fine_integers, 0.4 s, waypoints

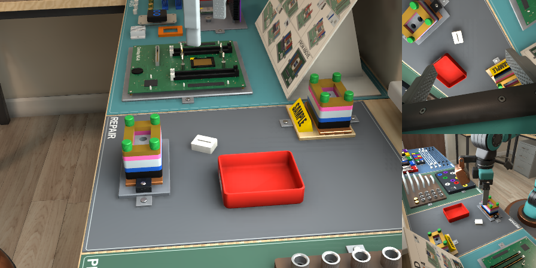R 581 394 213, 0 0 -100, 0 100 0, 110. Camera 851 -328 506, -31 78 -55, 94 35 -3
58097,39367,21251,0,-31403,16,11000

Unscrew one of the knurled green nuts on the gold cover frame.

56218,36978,20472,-7004,-30595,35,5983
